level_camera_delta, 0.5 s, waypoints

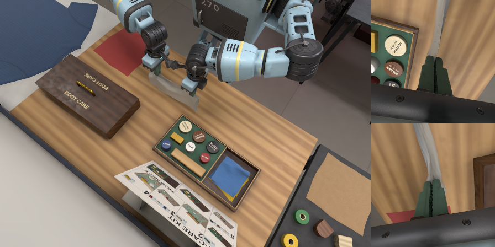R -73 809 610, 0 100 0, -58 0 -82, 2. L 76 805 510, 0 100 0, 58 0 82, 2. Base. Camera 969, 5 91 42, 100 -6 0

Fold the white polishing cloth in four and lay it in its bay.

R501500500500500500498 L501500499500500500498 B500567499
